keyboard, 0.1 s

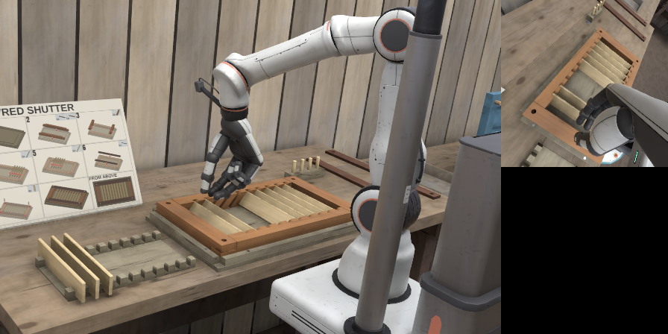R -30 587 1491, -40 87 -30, 66 50 57, 13, tips 22 49 177, 34 84 178, 9 84 178, -14 57 94, -30 56 85. Base. Camera 725, 4 33 94, 99 -11 0

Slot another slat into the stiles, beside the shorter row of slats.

> a17 r1 s17 i1 l1
